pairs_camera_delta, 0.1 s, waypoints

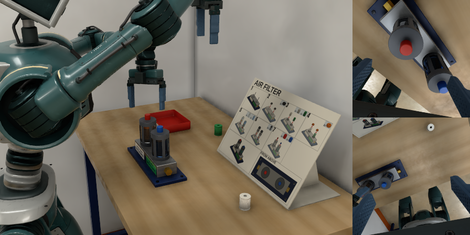R 82 -219 1110, 1 93 36, 22 35 -91, 110. L -100 -42 1409, 1 98 18, 87 8 -48, 110. Base. Camera 674, -1 -93 -36

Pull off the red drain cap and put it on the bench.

R: position x=+0 y=+0 z=+0 | L: position x=+1 y=-1 z=+16 rotation rx=+6.3 ry=+2.1 rz=+0.6 | base forward=+0 left=+0 turn_left=+0.0
